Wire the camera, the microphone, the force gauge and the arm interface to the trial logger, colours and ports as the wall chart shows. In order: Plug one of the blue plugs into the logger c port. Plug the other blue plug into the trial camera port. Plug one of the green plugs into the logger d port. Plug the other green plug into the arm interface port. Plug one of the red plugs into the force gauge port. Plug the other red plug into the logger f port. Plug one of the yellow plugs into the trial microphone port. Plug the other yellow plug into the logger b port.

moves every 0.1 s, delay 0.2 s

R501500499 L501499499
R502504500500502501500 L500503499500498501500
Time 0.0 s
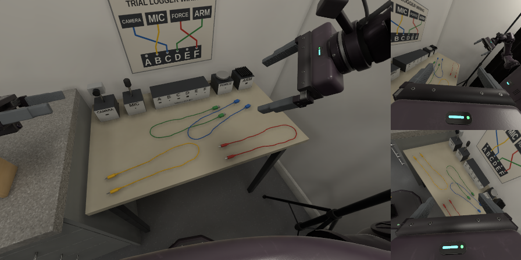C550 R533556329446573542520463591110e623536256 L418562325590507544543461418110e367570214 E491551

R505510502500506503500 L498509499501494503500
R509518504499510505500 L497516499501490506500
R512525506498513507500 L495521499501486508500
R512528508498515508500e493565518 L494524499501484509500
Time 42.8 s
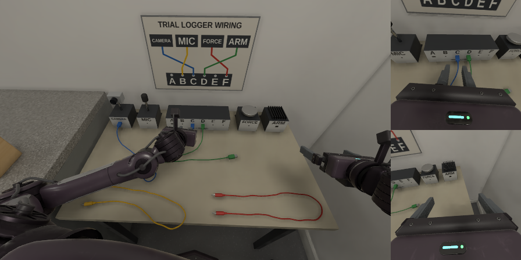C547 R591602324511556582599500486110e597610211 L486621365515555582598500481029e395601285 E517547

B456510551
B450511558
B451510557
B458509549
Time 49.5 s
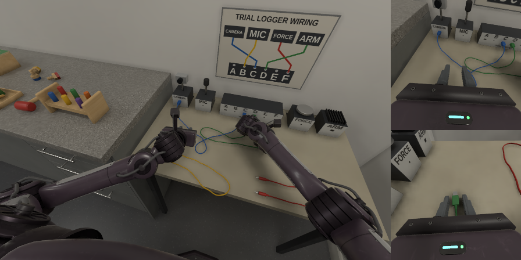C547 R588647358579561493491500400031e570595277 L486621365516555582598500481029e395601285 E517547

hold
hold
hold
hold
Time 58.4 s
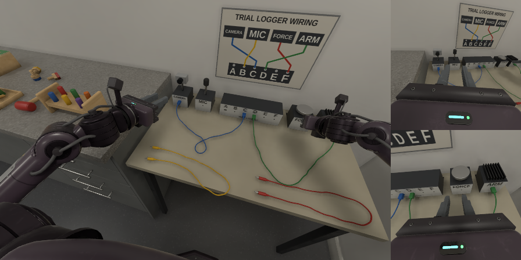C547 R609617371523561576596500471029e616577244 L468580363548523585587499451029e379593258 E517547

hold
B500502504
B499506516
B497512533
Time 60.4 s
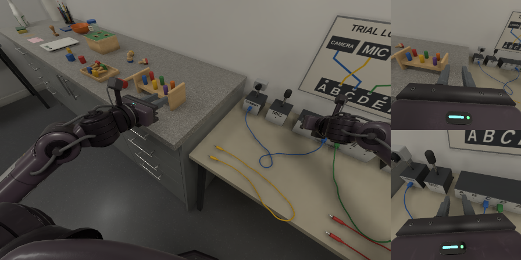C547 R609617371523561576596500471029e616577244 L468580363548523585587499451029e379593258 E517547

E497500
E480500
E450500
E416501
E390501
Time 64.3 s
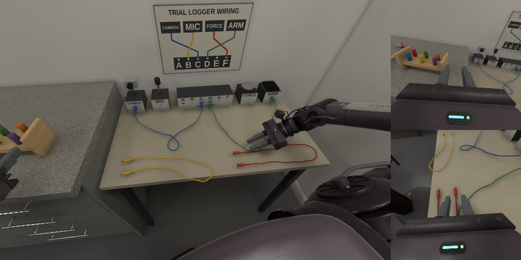C547 R550636354421561494492500600026e611544292 L385580309476523594597499525029e393592171 E474548

hold
hold
hold
R499499498
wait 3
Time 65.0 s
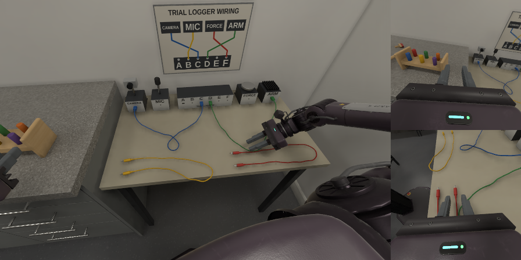C547 R550637354421561494492500600026e611544292 L385580309476523594597499525029e393592171 E474548

R491504498
R482510497
R477515496500499500500
R477517496
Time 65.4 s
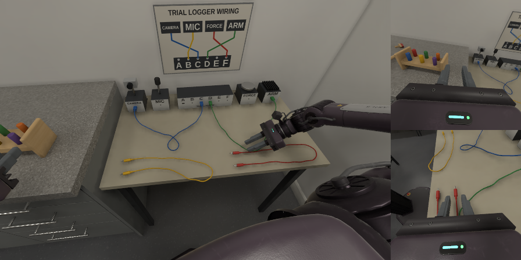C547 R546639354421561494492500600026e611546294 L385580309476523594597499525029e393592171 E474548

R482515497
R488512498
R495507498
R499502498
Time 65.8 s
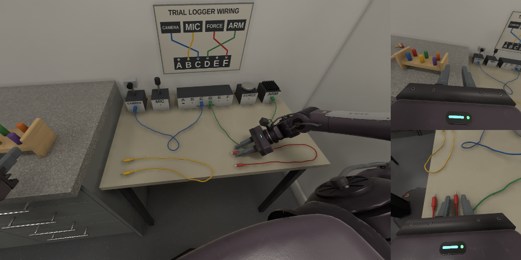C547 R538646353421561493491500600026e610552296 L385580309476523594597499525029e393592171 E474548

hold
R500499499500500500474
hold
hold
hold
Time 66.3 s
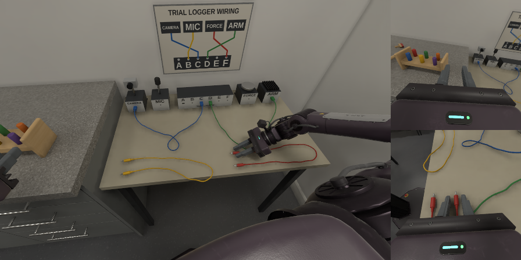C547 R538647353421561493491500600026e609553297 L385580309476523594597499525029e393592171 E474548

hold
hold
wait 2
R500487499
R500475500500501500500
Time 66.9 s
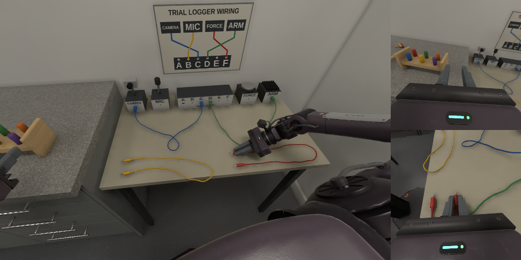C547 R538647353421561493491500600011e609553297 L385580309476523594597499525029e393592171 E474548

R503465506500505499500
R505463512500509500500e505480486
R508475519500513501500
R510490524500517501500
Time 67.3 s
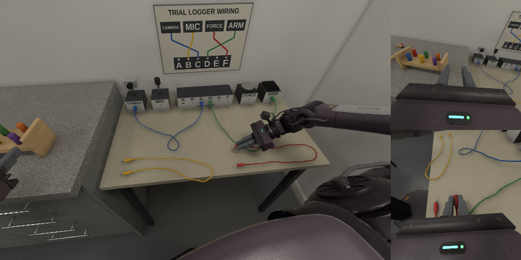C547 R539633356422562499499500600011e611544292 L386580309476523594597499525029e393592171 E474548

R512498526500518500500
R512499526501518500500
R512500525501518500500
R512500525500519500500
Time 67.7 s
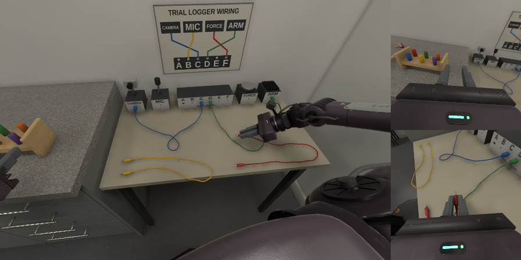C547 R544631367424562519525500597011e612542289 L385580309476523594597499525029e393592171 E474548

R513499525500519500500
R513499525500518500500
R513500525500518500500
R513499525501518500500
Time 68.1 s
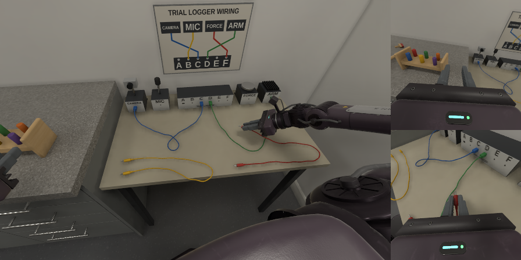C547 R550631379432562539550501586011e612543289 L385580309476523594597499525029e393592171 E474548

R514499525501518499500
R514499524500518499500
R513499524500518500500
R513499524501518500500
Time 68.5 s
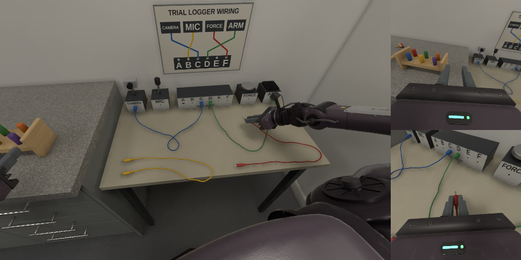C547 R556632390445562556572500569011e612545290 L385580309476523594597499525029e393592171 E474548

R514499524500518500500
R514499524500518500500
R514500523500518500500
R514499523500519500500
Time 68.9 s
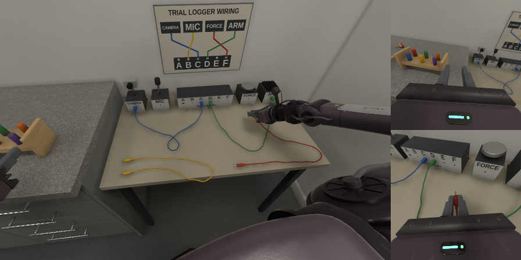C547 R562632401462562569588501547011e611548293 L385580309476523594597499525029e393592171 E474548

R515499523500519499500
R514501523500517499500
R510506526501515500500
R507511529501512500500
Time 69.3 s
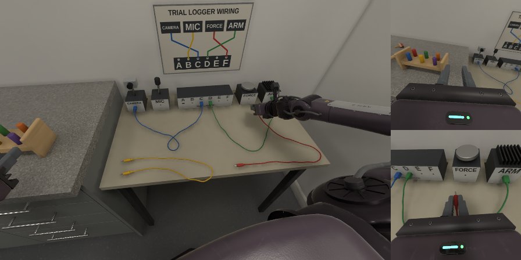C547 R569632412483562577598501521011e609554297 L385580309476523594597499525029e393592171 E474548

R503512529
R499510525500502500500
R497505518
R498500510
